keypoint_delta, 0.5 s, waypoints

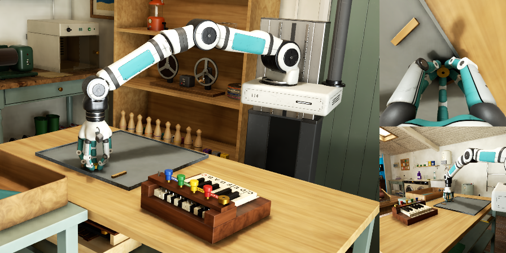R -279 534 1430, 0 100 0, -81 0 58, 25, tips 0 -20 148, 20 -6 147, 12 17 148, -12 17 148, -18 -6 148. Base. Camera 1358, 1 26 96, 100 -5 0

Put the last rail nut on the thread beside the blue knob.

R500475500486500510514500490t500516492i482507489m488483488r513482488l520506488 B500500500
